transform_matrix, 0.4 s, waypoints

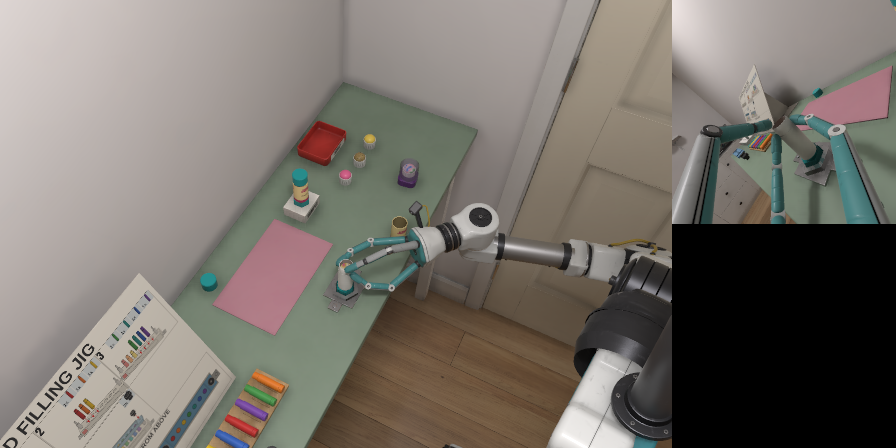R 542 -95 74, 53 85 -4, 23 -19 -96, 30, tips 0 -27 199, 25 2 205, -8 -8 190. Base. Camera 164 471 1161, 35 -48 -81, -81 -59 0
matrix: 0.819 0.226 0.527 0.542 -0.495 -0.185 0.849 -0.095 0.289 -0.956 -0.040 0.074; gripper: 0.030; thumb: 0.000 -0.027 0.199; index: 0.025 0.002 0.205; middle: -0.008 -0.008 0.190
base: 0.000 0.000 0.000

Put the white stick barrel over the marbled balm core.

matrix: 0.822 0.215 0.527 0.543 -0.494 -0.190 0.848 -0.095 0.283 -0.958 -0.050 0.069; gripper: 0.018; index: 0.008 0.002 0.202; middle: -0.018 0.012 0.196
